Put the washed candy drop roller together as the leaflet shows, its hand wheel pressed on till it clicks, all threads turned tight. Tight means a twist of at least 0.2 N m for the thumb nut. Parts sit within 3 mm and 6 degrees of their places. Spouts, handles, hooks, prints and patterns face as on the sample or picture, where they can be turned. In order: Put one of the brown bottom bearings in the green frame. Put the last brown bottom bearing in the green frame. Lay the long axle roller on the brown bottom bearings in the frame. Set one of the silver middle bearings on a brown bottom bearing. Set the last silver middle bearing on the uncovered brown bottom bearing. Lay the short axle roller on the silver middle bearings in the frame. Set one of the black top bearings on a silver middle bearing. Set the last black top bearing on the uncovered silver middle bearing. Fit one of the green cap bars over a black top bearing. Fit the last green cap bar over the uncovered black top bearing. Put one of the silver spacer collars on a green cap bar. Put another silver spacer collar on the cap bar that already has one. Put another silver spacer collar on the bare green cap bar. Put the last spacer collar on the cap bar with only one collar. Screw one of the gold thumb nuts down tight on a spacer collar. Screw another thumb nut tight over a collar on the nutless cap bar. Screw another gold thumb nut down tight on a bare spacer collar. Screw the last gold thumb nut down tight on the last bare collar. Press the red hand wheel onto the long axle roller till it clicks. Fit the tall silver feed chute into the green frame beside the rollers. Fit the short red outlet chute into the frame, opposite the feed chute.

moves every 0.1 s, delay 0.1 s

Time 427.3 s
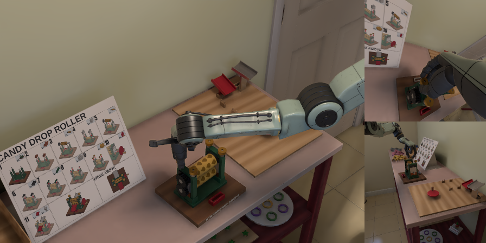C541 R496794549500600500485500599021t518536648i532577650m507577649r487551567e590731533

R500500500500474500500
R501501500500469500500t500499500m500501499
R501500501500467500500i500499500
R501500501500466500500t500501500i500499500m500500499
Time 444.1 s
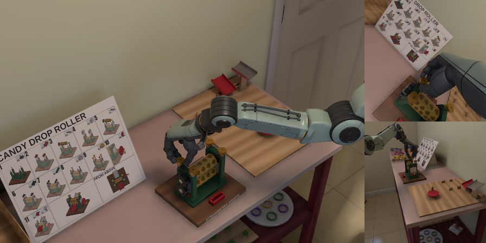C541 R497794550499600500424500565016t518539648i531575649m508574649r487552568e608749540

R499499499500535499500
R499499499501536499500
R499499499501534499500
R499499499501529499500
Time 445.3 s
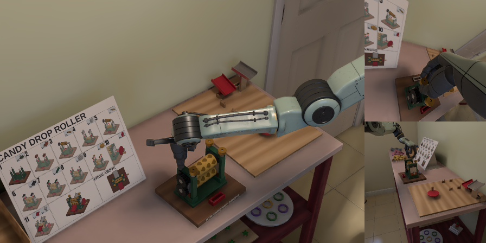C541 R496794549500600500492500600021t518536648i531577650m508577649r487552568e587728532

R501500500500477500500t500498500i500502500
R500500500500473500500
R501501500500469500500i500500499
R501501501500467500500i500499500
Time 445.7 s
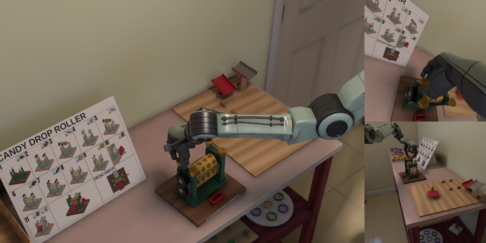C541 R496794549501600500453500588025t518534648i531579649m508578649r487552568e599742536

R501500501500466501500i500499500
R501500501500466501500r500500501
R501501501500467500500t500499500r500499503
R500501500499468500500t501499500r500498505
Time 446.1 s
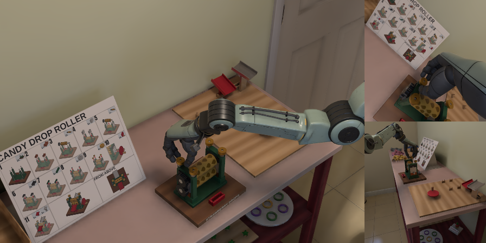C541 R497794550500600501415500552024t518534648i531578650m508578649r487552569e609750542

R499500501499469500500i500501500r500498506
R500500501499469500500
R500500501499469500500r500499503
R500501501499470500500m500501501r500499503
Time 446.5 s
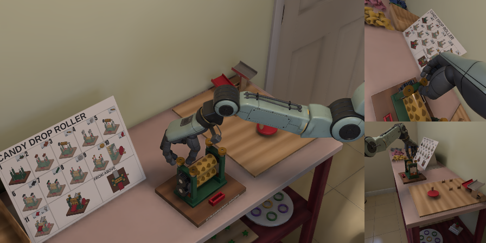C541 R496794550500600501400500507026t519534648i531579650m508578649r487549575e611751548

R500501501499470500500r500499504
R500500501499469500500
R500500501499469499500r500500502
R499500501499468499500t500499501
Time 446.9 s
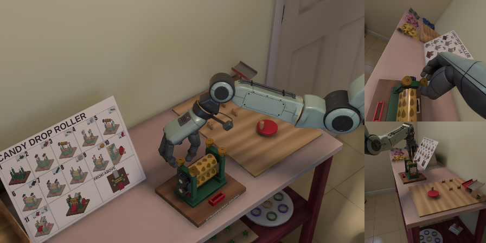C541 R496794550500600501408500460026t519534648i531579650m508579650r487548579e607747554

R499501500499466499500
R500500500499465500500
R500499501500469500500
R500500501500474499500
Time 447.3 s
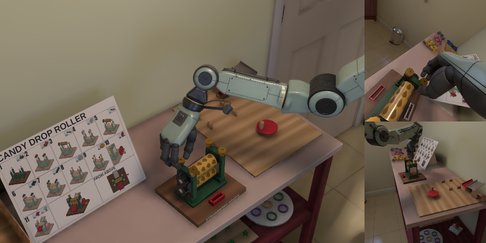C541 R496794550499600500439500420027t519533649i531579650m508579650r487548579e595736560

R500500500500476499500
R500499500500479499500t501505500i499498501m501496500
R500499500500483500500t501506500i499496501m501495500
R500499500499488500500t500506500i499495500m500495500
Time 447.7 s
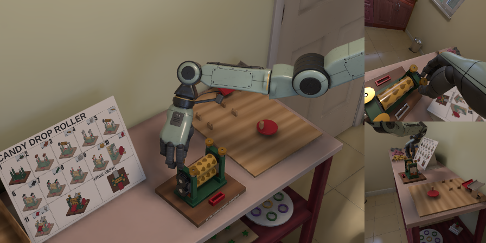C541 R496794550500600500468500405022t519535649i531577650m508576650r487548579e584722563

Rt500506498m500498499
R500500500500499500500t502521493i499491497m499492496r500500498
Rt503528489i498487495m499488494r500500496
R500499500t502521493i499491496m499491496
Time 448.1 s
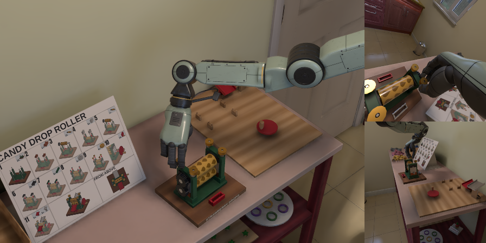C541 R496794551500600500473500404017t519538648i531575650m508574649r487549577e581717564

R500499500500503500500t503526491i498488496m500489496r500500496
R500499499500509500500i498487496m500488495r500500497
R501499499500514500500t503523492i498488496m500490496r500500497
R501499499500519500500t503526491i498487496r500501497
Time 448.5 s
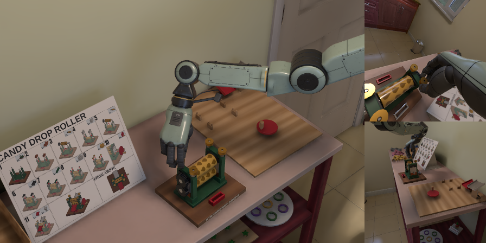C541 R496794551500600500461500408016t519539648i531575650m508574649r487549573e586726563

R501499499500522500500t504528490m500489495r500501497
R501499499500524500500t504529488i497486495m500488494r500501497
R501499499500530500500t504528489m500488495r500501497
R501499498500534500500t504527490i497487495m499489495
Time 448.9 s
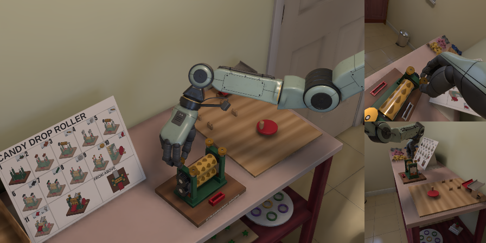C541 R496794551500600500429500429016t519539648i531575650m508574649r487550569e598740559

R501499498501534500500
R501499498501534500500t504526490r500502499
R500499498500533501500
R500499498500532501500
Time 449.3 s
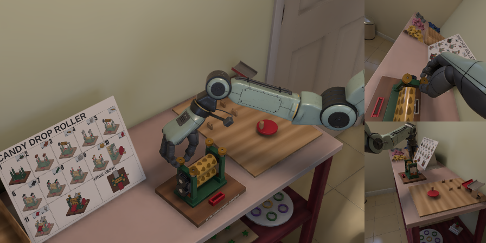C541 R497794550500600500404500474016t519539648i531575649m507574649r487552567e609749553

R500499498501532500500
R500499498501531500500t505527489i498486495m500488495
R500499498501531500500
R500499498500531500500
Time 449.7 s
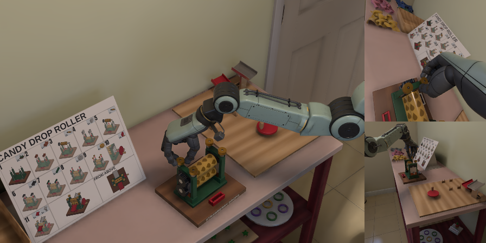C541 R497794550501600500404501527016t519540648i532575649m507574649r487552567e612751546

R499498498500531500500
R499498498501532500500
R499498498501534500500t504528489i497484495
R499498498501535500500
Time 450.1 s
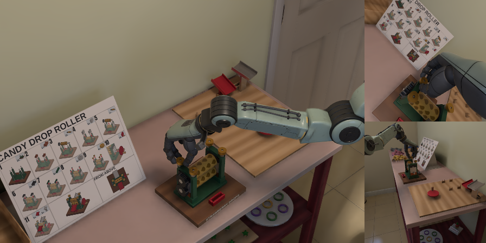C541 R497794550500600499424501565015t519540648i532576649m507574649r487552567e608748540

R498498498501535500500
R498498499501535500500
R498498499501534500500t504527490
R498499499500529499500
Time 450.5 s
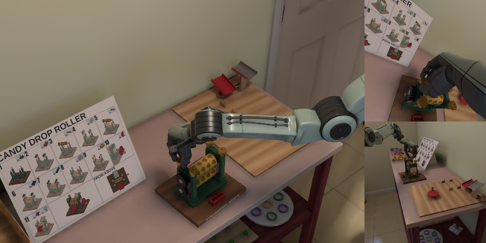C541 R496794549500600500468500595015t519540648i532575650m507574649r487552567e596738534

R498499499500525499500t504525491i496485495m500489495
R499498500500523500500t503518494i497490497m500492497
R499498500500519500500t501506498i500497499m500498499
R499499499500514499500t500501500i501500500m500501500
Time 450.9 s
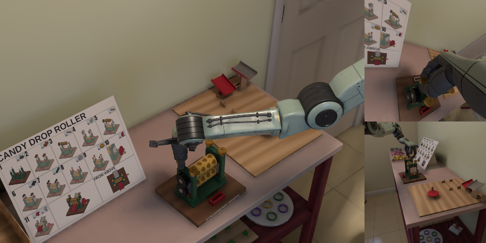C541 R496794549500600500502500600017t519539648i531576650m507574649r487552567e584724532

R499498499500502500500t500500499i501501500
R500498500500490500500t501500500m500500499
R500499500500483500500t501499500i500501500m500500499
R500500500500479500500t500498500i500503500m500502500
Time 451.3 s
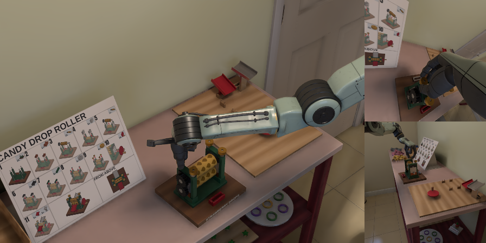C541 R496794549500600500492500600021t519537648i532577650m507577649r487552567e587728532

R501501500500477500500t500498500
R501501501500474500500i500501500m500501500
R501500501500470500500i500499500
R501500501500467501500r500500501
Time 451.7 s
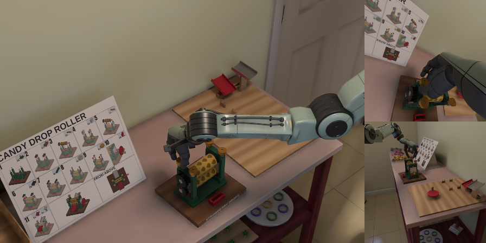C541 R496794549501600500453500588024t519536648i532579650m507578649r487552567e599741536

R501500501500465501500t500499500r500499502
R501500501500465500500i499500500m501500500r500498504
R500500501499467500500t501498501r500497507
R500501500499468500500r500498508
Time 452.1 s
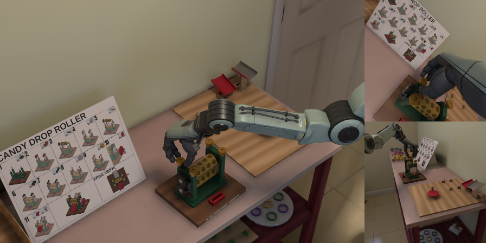C541 R496794550501600500415500552025t519534648i531579650m508578649r487550572e609750542

R500501501499469500500r500499506
R501501501499469500500m500501501r500500504
R500500501499469500500
R500500501499470500500r500500502
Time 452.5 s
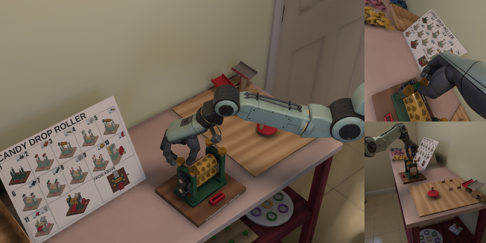C541 R497794550500600501400500506026t519533649i531579650m508579650r487549578e611751548

R500500501499470500500
R500501501499470500500
R499501501499469500500
R499500501499467499500
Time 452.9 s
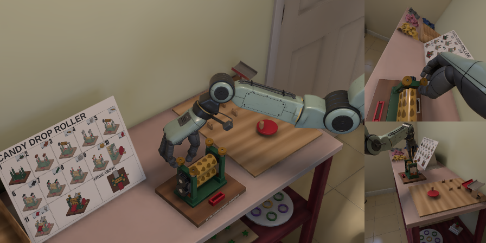C541 R496794550499600501408500460027t519533649i531579650m508579650r487549580e607748554

R500500501499466499500
R500500500499466499500
R500500500499469499500
R499499500500474500500
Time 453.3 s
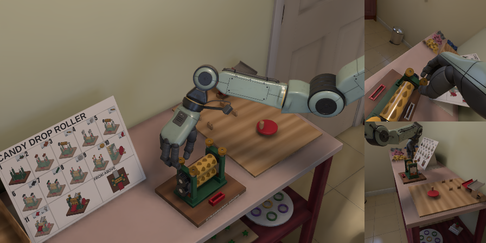C541 R496794550500600500439500420027t519533649i531579650m508579650r487549580e595736560

R500500501500477500500
R500500500500480499500t500504500i500497500m500496500
R500499500500483499500t500506500i500495500m500495500
R500499500500487500500i500495500m500495500
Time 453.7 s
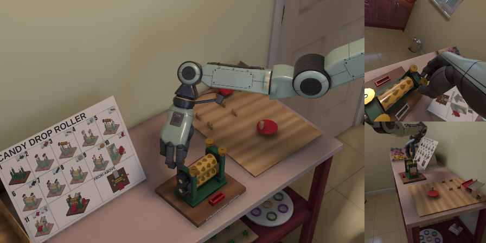C541 R496794550500600500467500405021t520535649i531576650m508576650r487549580e584721563

R500499500500493500500t500506498i499498499m500498499
R500499500t501516495i498494498m500494497r500500497
Rt502526491i498489496m500490495
Rt502529489i498486495m500488494r500500496
